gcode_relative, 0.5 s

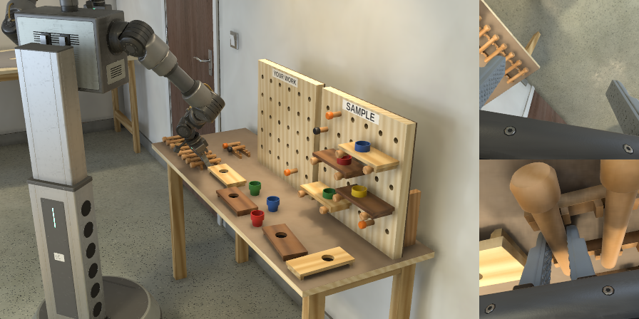R 481 -321 22, 33 -29 -90, 67 75 1, 18. L 373 106 588, 0 0 -100, 0 100 0, 110. Base. Camera -1809 -1429 1076, 86 35 -38, 38 -92 -1

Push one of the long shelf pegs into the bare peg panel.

T1 G91 G1 X1.9 Y-5.2 Z28.5 A0.0 B0.0 C0.0 S0.4
